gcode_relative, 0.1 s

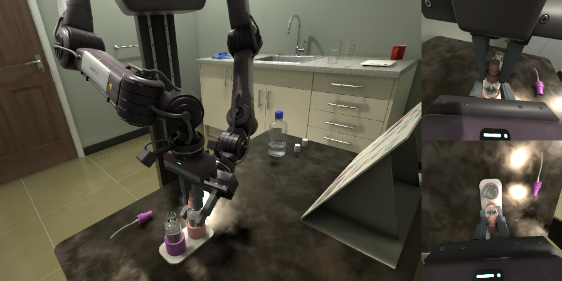R 492 -98 99, 0 0 -100, -92 -39 0, 22. L 495 -104 60, 48 -75 -46, -84 -54 0, 33. Base. Camera 901 -215 436, -84 34 -42, 40 91 -6

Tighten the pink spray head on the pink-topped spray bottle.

T1 G91 G1 X0.0 Y0.0 Z0.0 A0.0 B0.0 C0.0 S12.9
T2 G91 G1 X0.0 Y0.0 Z0.0 A0.0 B0.0 C0.0 S24.2
